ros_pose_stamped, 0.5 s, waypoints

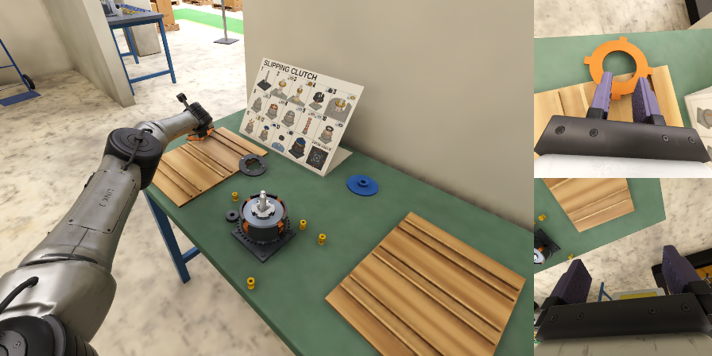R 534 1 392, 0 0 -100, 0 -100 0, 94. L 432 949 68, 20 75 -63, 98 -13 16, 29. Base. Camera 204 72 569, 39 65 -65, 86 -52 0
right_pose: {position: {x: 0.5340, y: 0.0011, z: 0.3921}, orientation: {x: -1.000, y: 0.000, z: 0.000, w: 0.000}}
right_gripper: {position: 0.0940}
left_pose: {position: {x: 0.4324, y: 0.9491, z: 0.0683}, orientation: {x: -0.656, y: -0.621, z: -0.365, w: 0.224}}
left_gripper: {position: 0.0290}
base: {forward: 0.0000, left: 0.0000, turn_left: 0.000}

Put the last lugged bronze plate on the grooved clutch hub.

right_pose: {position: {x: 0.5340, y: 0.0009, z: 0.3920}, orientation: {x: -1.000, y: 0.000, z: 0.000, w: 0.000}}
left_pose: {position: {x: 0.4323, y: 0.9487, z: 0.0407}, orientation: {x: -0.655, y: -0.623, z: -0.366, w: 0.220}}
